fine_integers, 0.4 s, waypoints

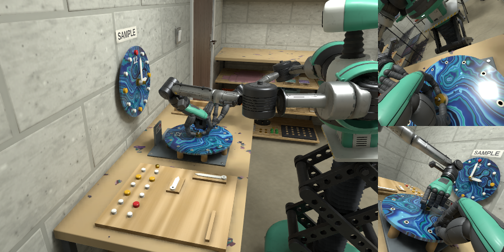R 512 14 58, 24 60 -76, 63 51 59, 0, tips 15 42 124, 22 49 125, 4 49 125, -12 50 122, -28 90 109. L 551 116 43, 0 1 -100, 86 51 0, 11, tips 18 -29 106, 18 -64 108, 6 -45 63, -10 -43 56, -22 -41 51. Base. Camera 349 1050 528, 23 -88 -42, -97 -25 0
51225,1381,5844,-11271,-27201,-10756,0,1478,4212,12354,2203,4922,12530,393,4866,12534,-1218,5006,12180,-2807,9029,10889,55094,11577,4334,-15588,-27191,-52,1065,1792,-2911,10645,1826,-6438,10796,649,-4512,6265,-995,-4306,5560,-2179,-4135,5104,0,0,0

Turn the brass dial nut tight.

51293,1348,5292,-11329,-27147,-10643,0,1540,4744,12144,2090,4342,12302,411,4680,12460,-1282,4911,12127,-2772,9024,10901,55355,11738,4771,-6791,-30569,-75,1378,1780,-2695,10643,1815,-6651,10793,651,-4515,6256,-1008,-4334,5547,-2135,-4136,5097,4,-12,-1
